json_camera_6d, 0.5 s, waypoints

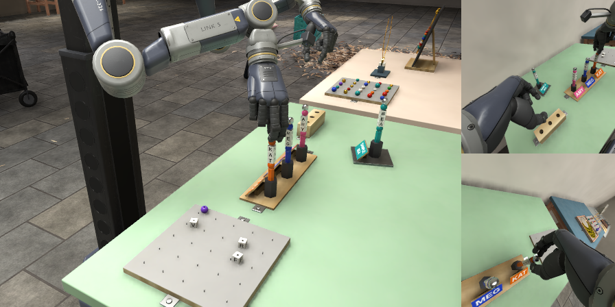R 88 -44 812, 0 88 47, 13 46 -88, 20, tips 15 29 125, 24 65 126, 7 65 125, -10 41 65, -21 40 58. L 241 -277 1132, -21 97 11, -63 -22 74, 18, tips 15 -23 124, 15 -71 126, 6 -43 74, -10 -40 66, -21 -39 59. Base. Camera 487, 0 -88 -47
{"right": {"position": [0.088, -0.044, 0.812], "rotation": [0.991, -0.062, 0.118, 0.133, 0.462, -0.877], "gripper": 0.020, "thumb": [0.015, 0.029, 0.125], "index": [0.024, 0.065, 0.126], "middle": [0.007, 0.065, 0.125], "ring": [-0.010, 0.041, 0.065], "little": [-0.021, 0.040, 0.058]}, "left": {"position": [0.241, -0.277, 1.132], "rotation": [-0.745, -0.085, -0.662, -0.634, -0.219, 0.741], "gripper": 0.018, "thumb": [0.015, -0.023, 0.124], "index": [0.015, -0.071, 0.126], "middle": [0.006, -0.043, 0.074], "ring": [-0.010, -0.040, 0.066], "little": [-0.021, -0.039, 0.059]}, "base": [0.000, 0.000, 0.000]}

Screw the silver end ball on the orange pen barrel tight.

{"right": {"position": [0.088, -0.044, 0.811], "rotation": [0.840, -0.250, 0.482, 0.543, 0.393, -0.742], "gripper": 0.020, "thumb": [0.014, 0.029, 0.124], "index": [0.024, 0.065, 0.126], "middle": [0.007, 0.066, 0.125], "ring": [-0.010, 0.040, 0.066], "little": [-0.021, 0.039, 0.059]}, "left": {"position": [0.241, -0.277, 1.132], "rotation": [-0.745, -0.085, -0.662, -0.634, -0.219, 0.741], "gripper": 0.019, "thumb": [0.015, -0.023, 0.124], "index": [0.015, -0.070, 0.125], "middle": [0.006, -0.043, 0.074], "ring": [-0.010, -0.040, 0.066], "little": [-0.021, -0.039, 0.060]}, "base": [0.001, 0.000, 0.000]}
